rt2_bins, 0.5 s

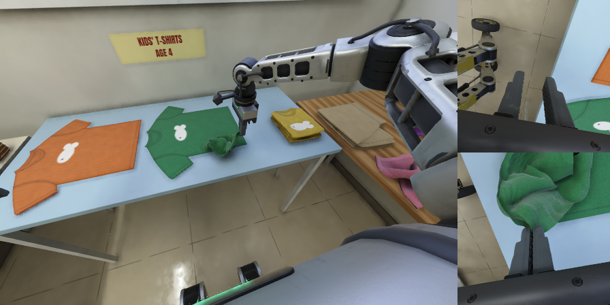R 518 -200 124, 0 -1 -100, 100 -1 0, 2. L 347 349 242, 0 -8 -100, 100 -3 0, 25. Base. Head -17 49. Camera 115 -23 502, 63 -19 -75, -30 -96 0

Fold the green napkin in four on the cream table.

0 137 142 161 128 128 128 255 128 128 128 128 128 128 198 128 128 128 128 128
